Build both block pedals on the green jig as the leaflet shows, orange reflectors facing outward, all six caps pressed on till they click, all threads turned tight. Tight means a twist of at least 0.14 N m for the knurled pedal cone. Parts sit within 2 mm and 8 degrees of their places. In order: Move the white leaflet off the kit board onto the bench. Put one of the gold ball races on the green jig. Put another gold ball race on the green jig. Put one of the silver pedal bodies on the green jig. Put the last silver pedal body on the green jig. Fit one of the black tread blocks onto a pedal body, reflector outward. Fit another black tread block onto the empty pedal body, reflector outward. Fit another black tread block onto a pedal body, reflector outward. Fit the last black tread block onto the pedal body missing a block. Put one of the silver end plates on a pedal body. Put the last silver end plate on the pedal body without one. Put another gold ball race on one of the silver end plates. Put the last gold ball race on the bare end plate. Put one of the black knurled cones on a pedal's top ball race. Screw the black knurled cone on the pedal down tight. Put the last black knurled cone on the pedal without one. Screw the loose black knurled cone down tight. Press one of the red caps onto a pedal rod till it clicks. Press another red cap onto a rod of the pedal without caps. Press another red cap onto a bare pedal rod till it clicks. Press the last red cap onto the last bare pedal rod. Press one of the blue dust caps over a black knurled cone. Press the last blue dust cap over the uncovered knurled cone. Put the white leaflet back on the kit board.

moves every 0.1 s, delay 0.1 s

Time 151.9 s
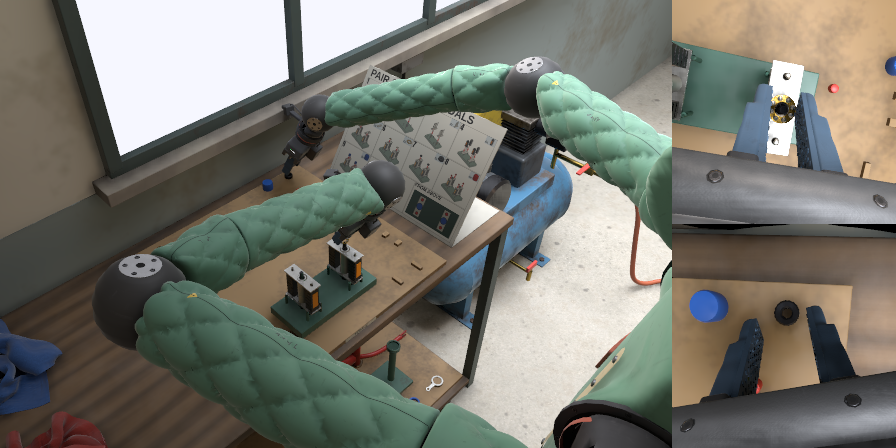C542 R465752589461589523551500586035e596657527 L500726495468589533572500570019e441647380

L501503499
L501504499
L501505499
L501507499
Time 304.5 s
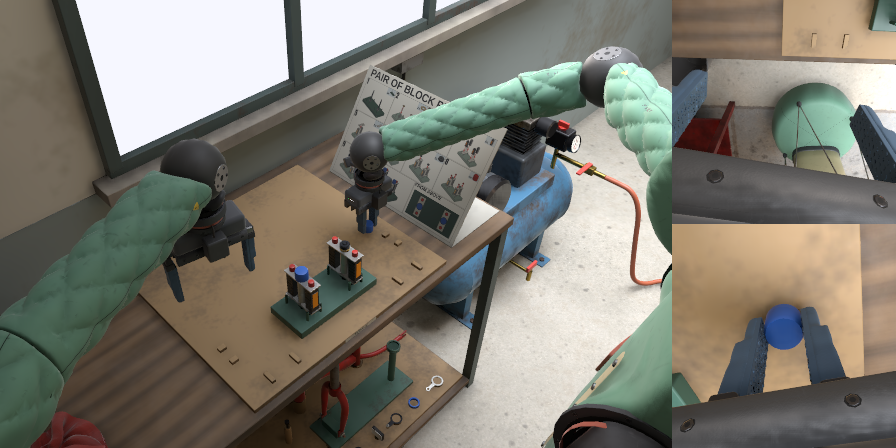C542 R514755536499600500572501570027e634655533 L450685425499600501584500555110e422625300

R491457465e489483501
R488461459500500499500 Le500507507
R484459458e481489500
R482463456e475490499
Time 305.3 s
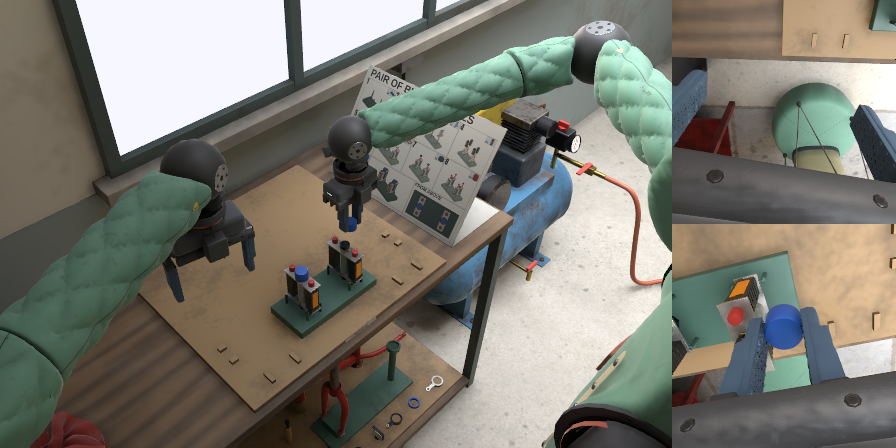C542 R503726502500600500572500570027e624642533 L450685425499600501584500555110e422625300

R494501477500500500500e480500498
R498503489e488505499
hold
hold
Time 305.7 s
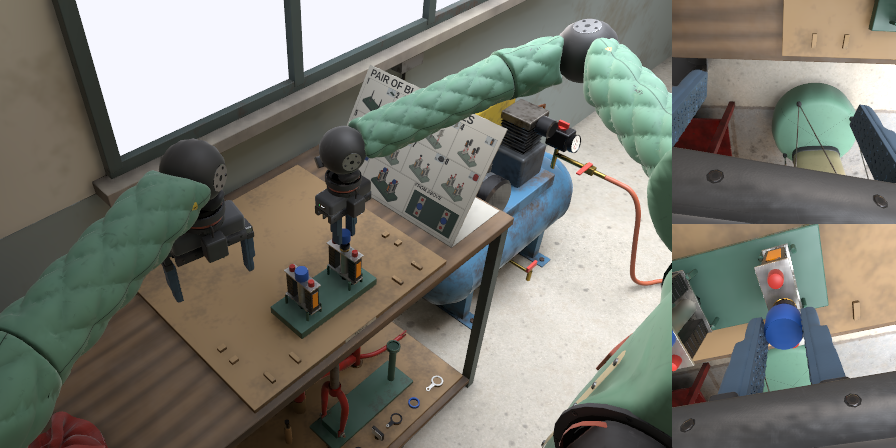C542 R501725494501600500572499570027e618641532 L450685425499600502584500555110e422624301

hold
R501500499
R500503499
R500504500
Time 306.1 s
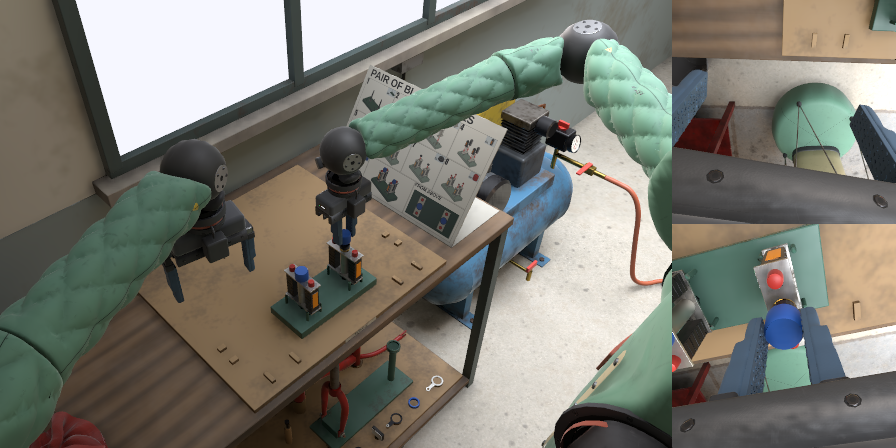C542 R501726494500600500572500570027e618641532 L450685425499600502584500555110e422625300

R501504500
R501505499
R501504499
R501503499
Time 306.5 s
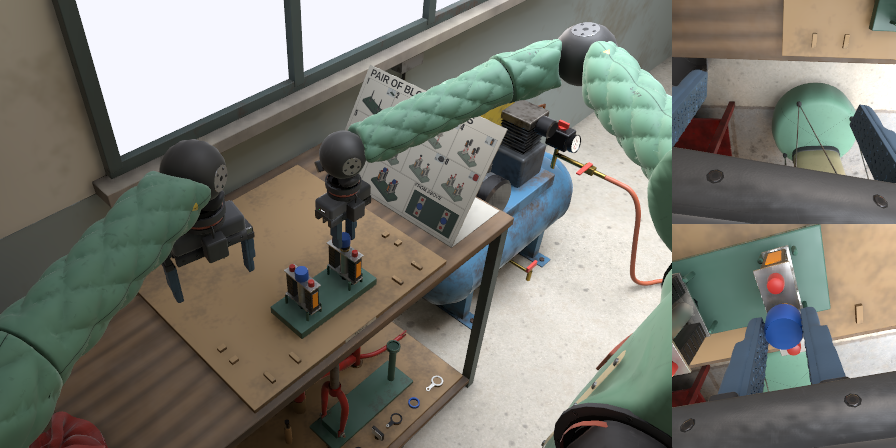C542 R501728494500600500572499570027e618642532 L450685425499600502584500555110e422625300

hold
hold
R501500499
R501497499
R502496499
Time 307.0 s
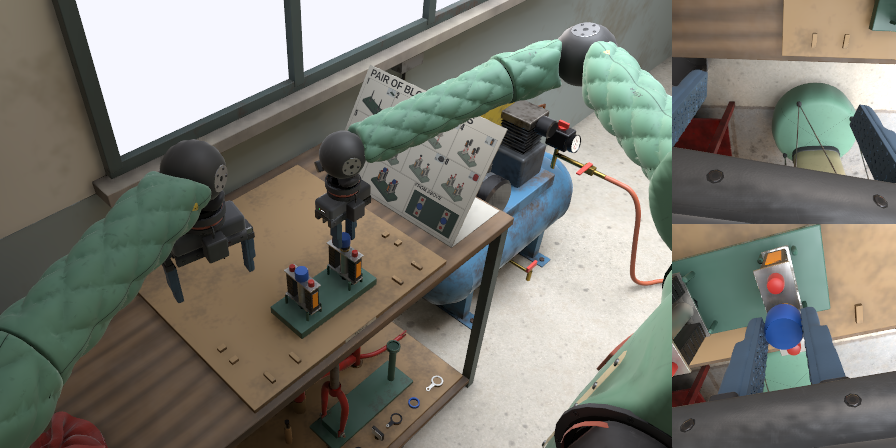C542 R500728494500600500572499570027e617643532 L450685425499600501584500555110e422625301

R503497498
R502501498
R501504499
R501504500
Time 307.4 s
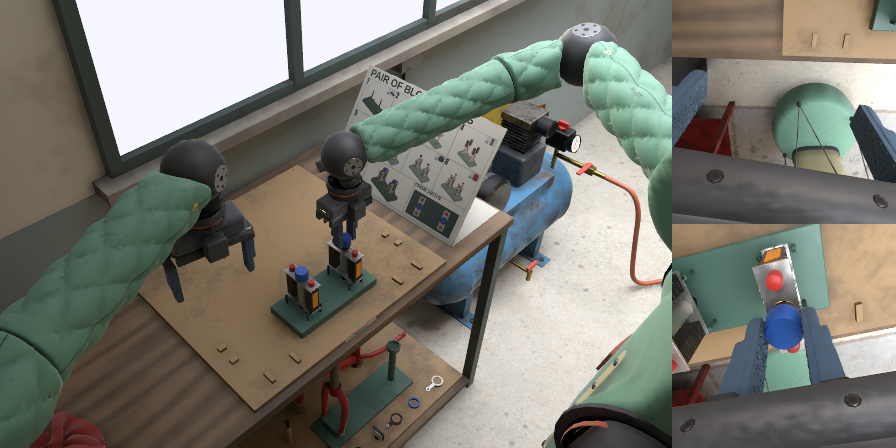C542 R501728493500600500572500570027e618643532 L450685424499600502584500555110e422625300

hold
hold
hold
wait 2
R500502499
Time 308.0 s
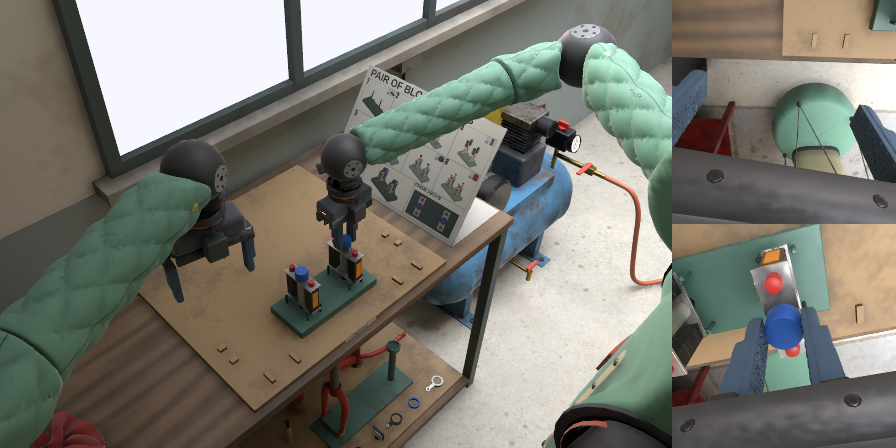C542 R501729493500600500572500570027e618643532 L450685425499600502584500555110e422625300

R500505500
R501506500
R501505500
R501505500
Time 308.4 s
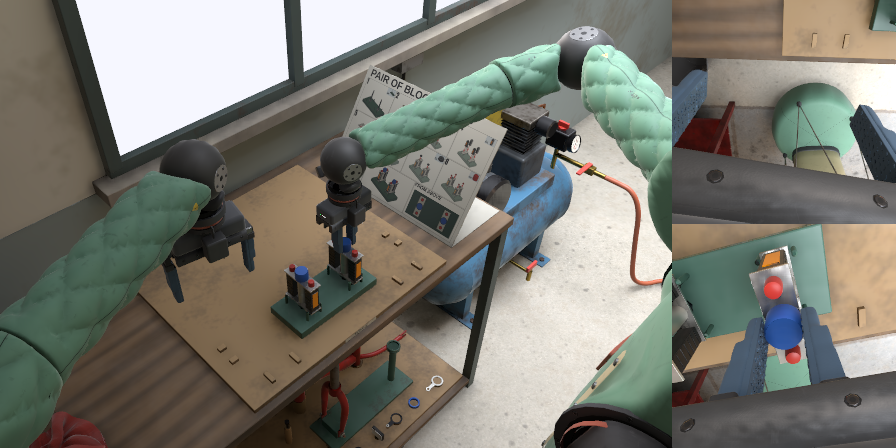C542 R501731494500600500572500570027e618645532 L450685425499600502584500555110e422625300

R501507500
hold
hold
R501502500e493500499
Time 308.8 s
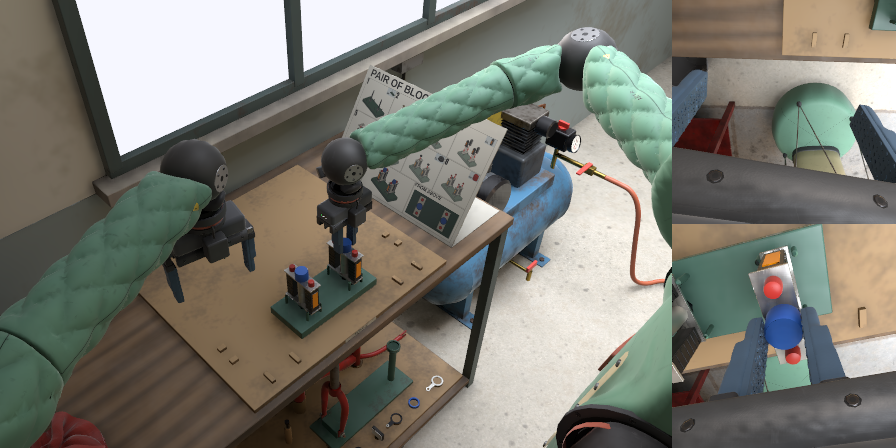C542 R501731493500600500572500570027e618645532 L450685424499600502584500555110e422625301

R501498500
R501496500
R501495500
R501494500
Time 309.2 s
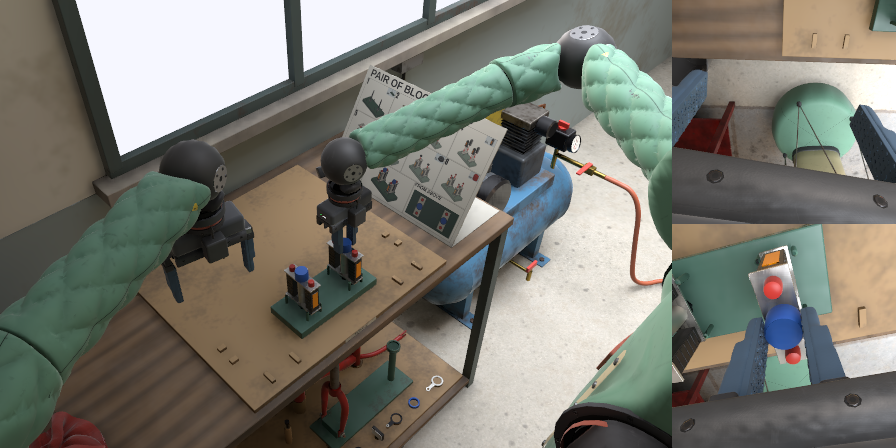C542 R501731493500600500572500570027e618644532 L450685425499600501584500555110e422625301

hold
hold
R500494500500500500510
R500494500500500500507
hold
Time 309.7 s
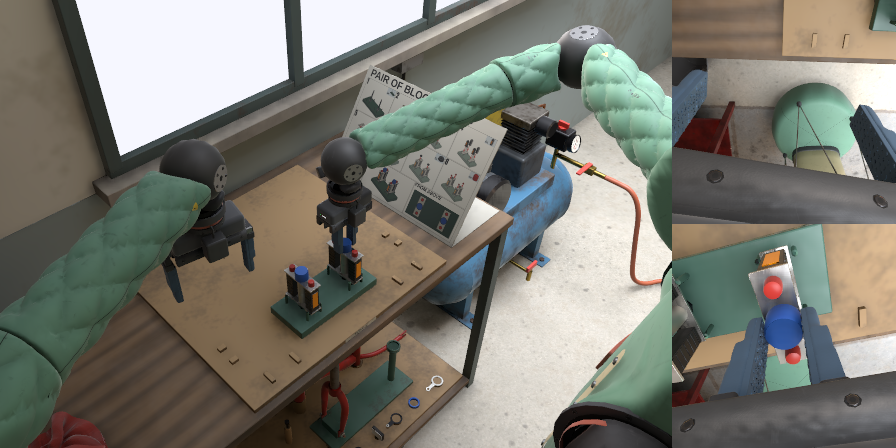C542 R501731494500600500572500570031e618644532 L450685425499600502584500555110e422624300

hold
R501498500
R502488501
R504477505500500500506
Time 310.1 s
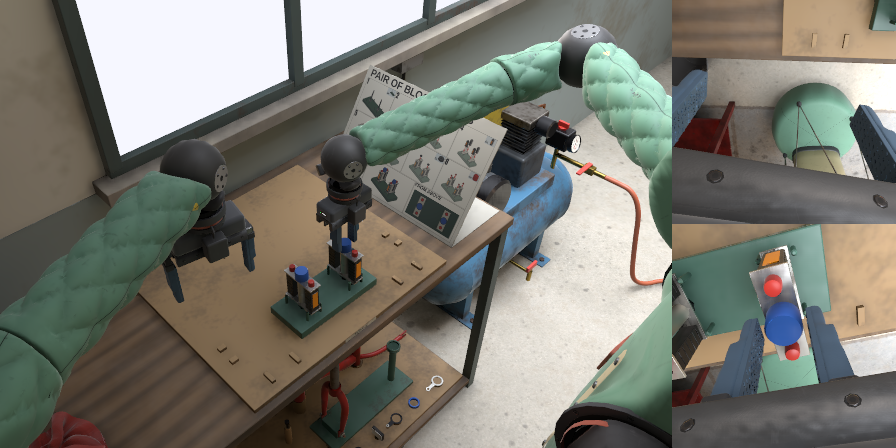C542 R501730494500600500572500570034e618643532 L450685425499600502584500555110e422624300

R511472518
R519472533499500501500e524491501
R524475543e531492501
R526480546499500501500e532499501
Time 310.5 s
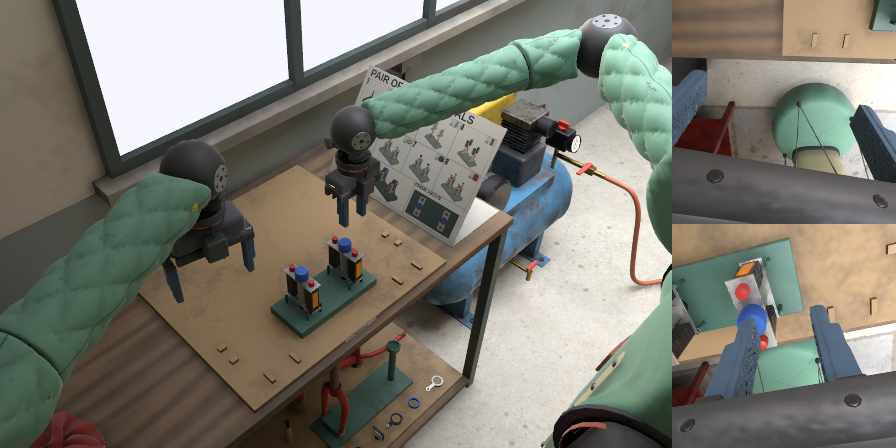C542 R506719504499600499572501570040e626639533 L450685424499600502584500555110e422625300

R526481548499500501500e530498500
R527483547499500501500
R527482547
R527480547499500501500
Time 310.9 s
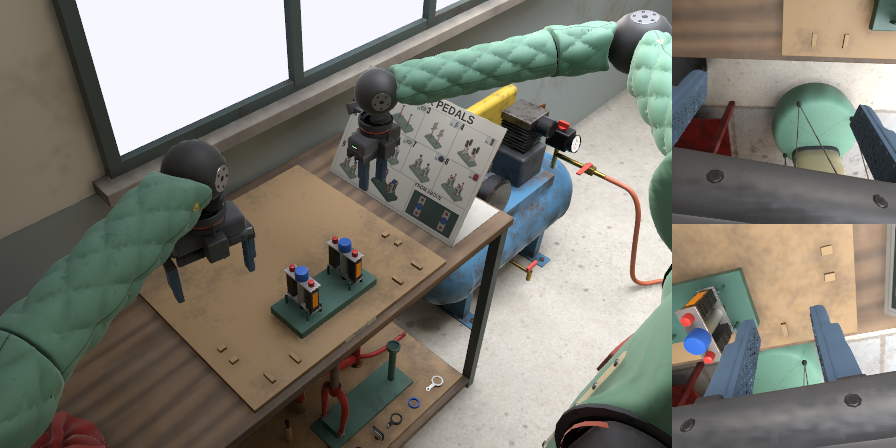C542 R517711525498600498572503570040e642637533 L450685425499600501584500555110e422625300

R527480547499500501500e521499498
R528481546500500501500e520496497
R527480544500500501500e517497497
R529481545499500501500e516500497
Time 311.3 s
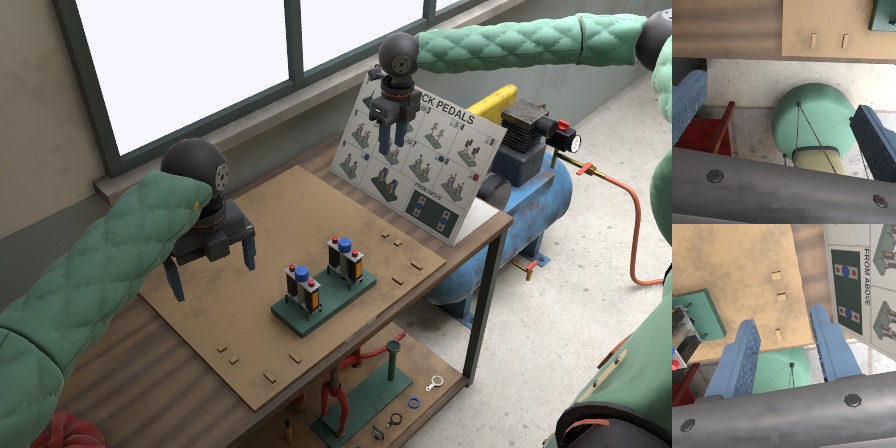C542 R528704545496600496571506570040e655636532 L451685425499600501584500555110e422624300

R528479545499500501500
R528481545499500501500
R528482545
R529483546500500501500e504500499
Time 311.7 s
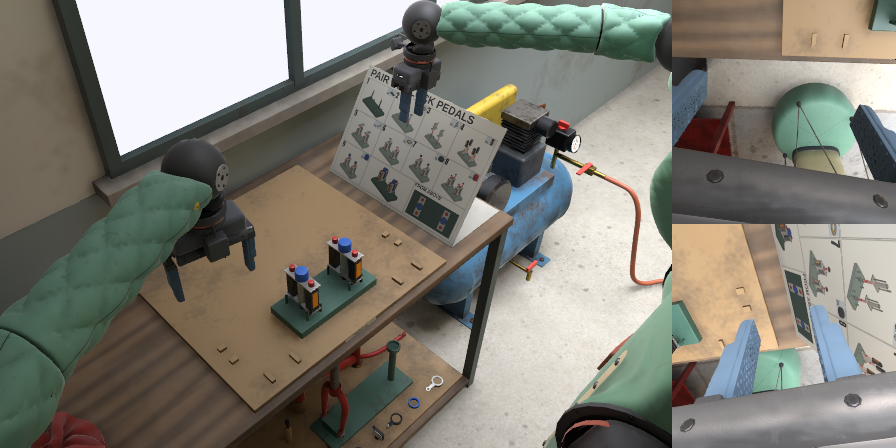C542 R540696565494600494571508570040e664636530 L451685425499600501584500555110e422625300

R529485545e500499500
R526488542500500501500e496498501
R520496532
R514502522500500500500
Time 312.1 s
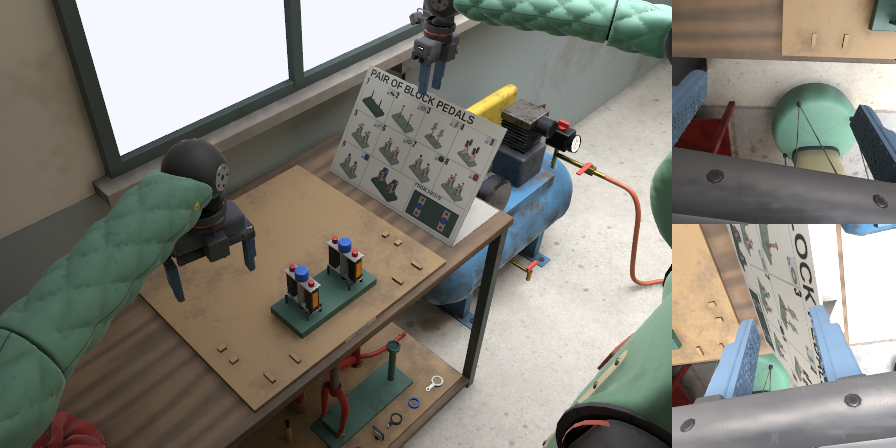C542 R551691585492599493571510570040e668636529 L451685425499600501584500555110e422625300

R507503511
hold
hold
hold
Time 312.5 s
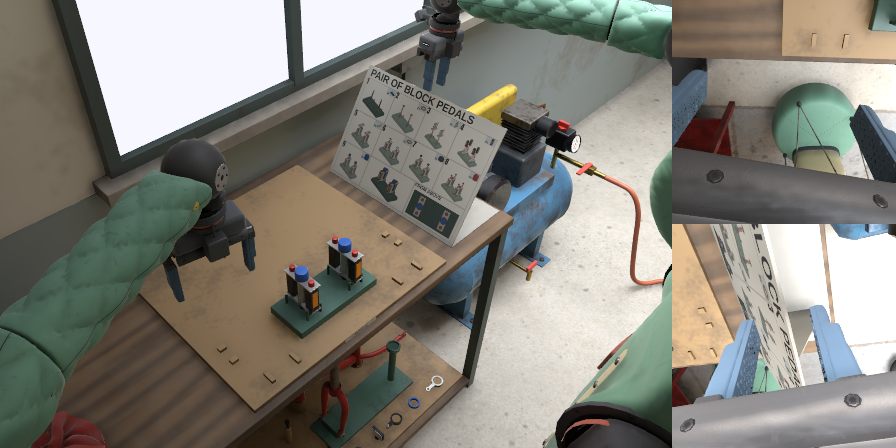C542 R554693590493599493571510570040e668636529 L450685425499600501584500555110e422625300

hold
hold
R501501499496501505500
R502504499492501510500
R502505499489501512500
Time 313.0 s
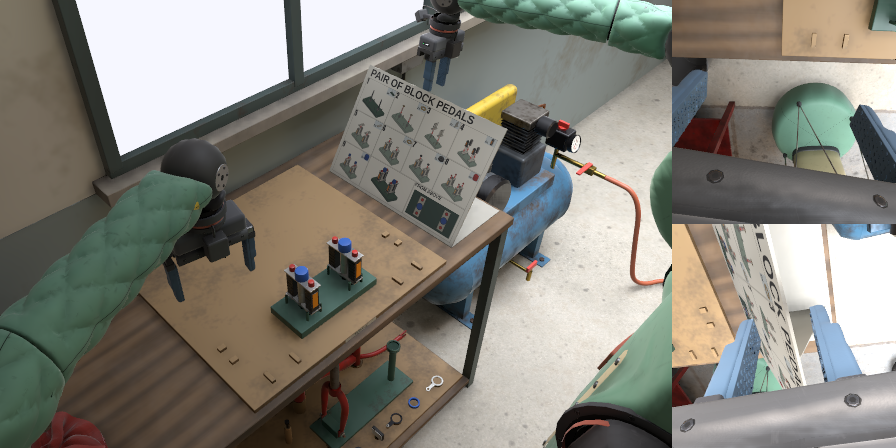C542 R554693590490599491571514569040e669637529 L450685425499600501584500555110e422625300

R499506497489500512500
R495516493489500512500
R492525490489500512500
R491527490491500510500e492515502
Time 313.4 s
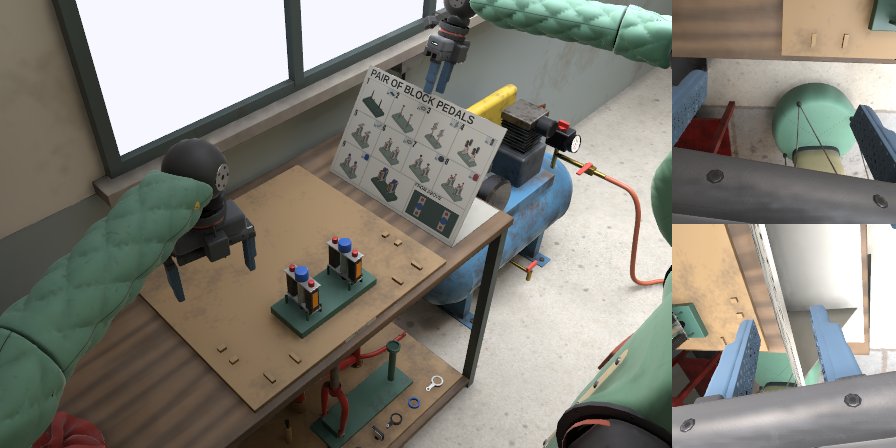C542 R553698589474593475567536565040e672642528 L451685425499600501584500555110e422625300

R491522490494500507500e490511503
R493513492497500504500e489508503
R496506494
R499501497
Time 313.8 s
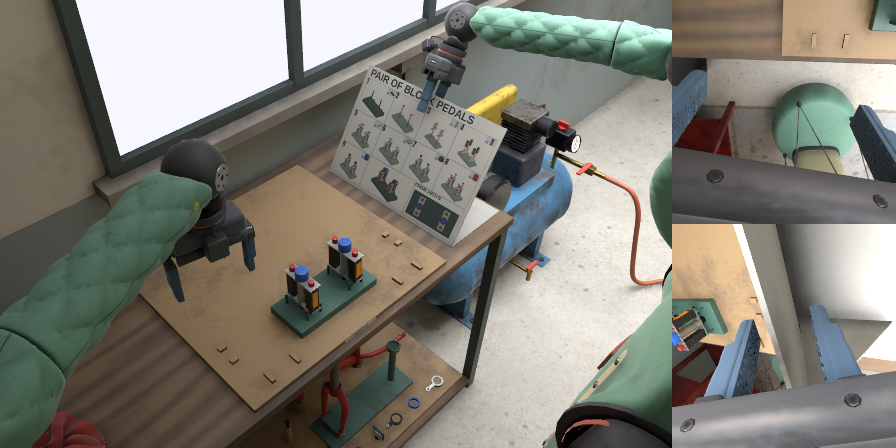C542 R550708585464587465562550560040e672647528 L450685425499600501584500555110e422625300

R500499498
hold
R500498499500500500460
hold
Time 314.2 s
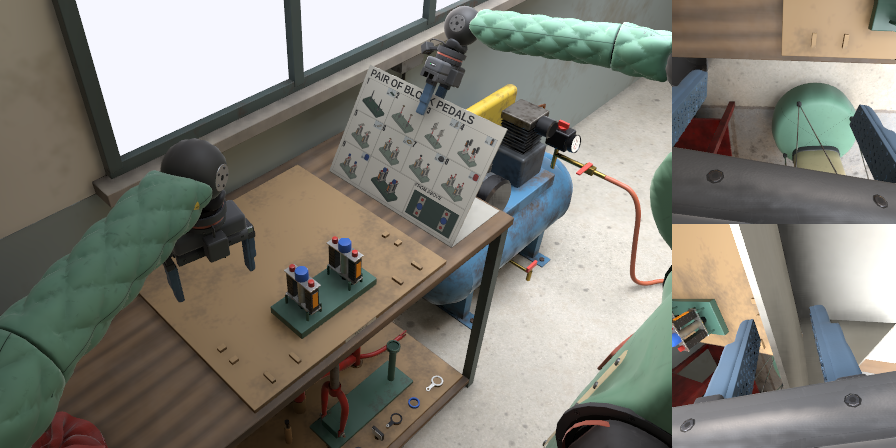C542 R550709585464587466562550560040e672647528 L451685425499600501584500555110e422625300

hold
R500497498
hold
hold
hold
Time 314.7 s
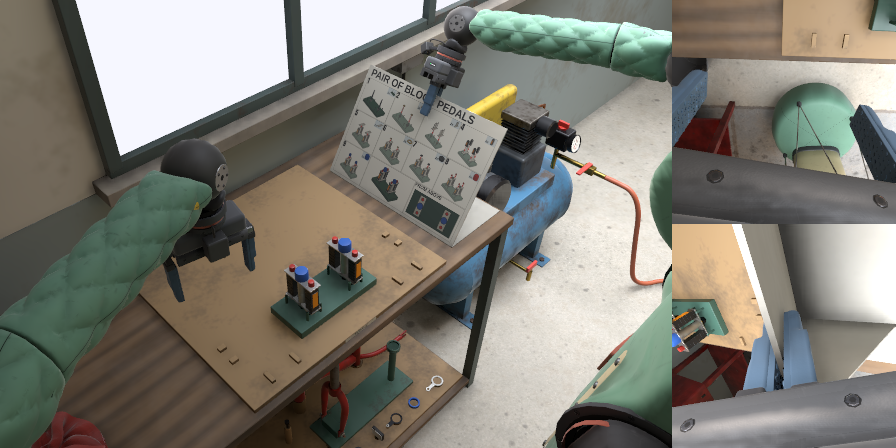C542 R549709585464587466562550560003e672647528 L451685425499600501584500555110e422625300

hold
hold
hold
R500496498
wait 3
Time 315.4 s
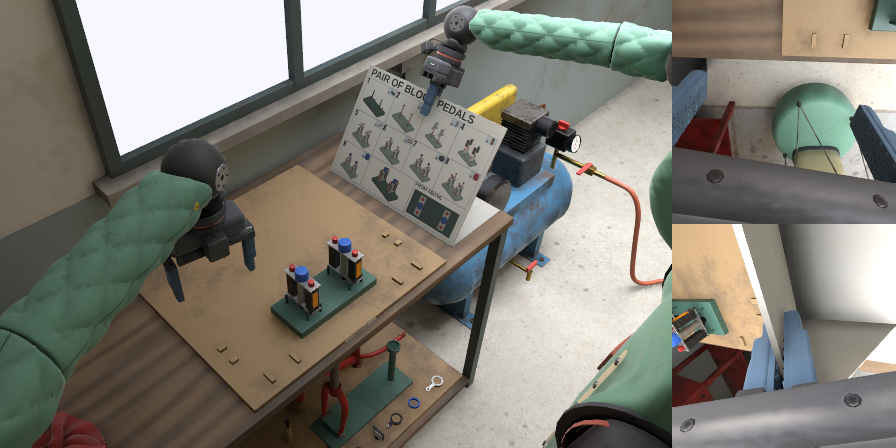C542 R549709585464587466563550560003e672647528 L451685425499600501584500555110e422625300

R499483497
R497468494
R489458484
R481456474e489489503
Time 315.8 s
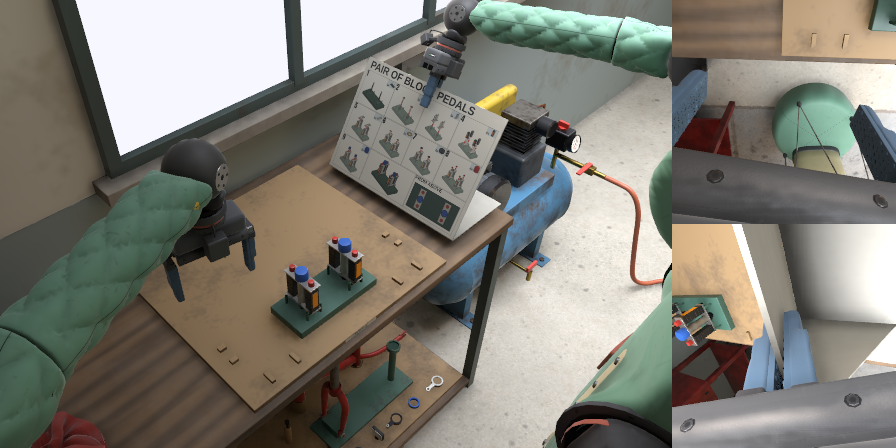C542 R548701583464587466563549560003e672646528 L451685425499600501584500555110e422625300

R475457468500503500500e488485503
R472461465500506498500
R471465464501510497500
R469467464501513497500
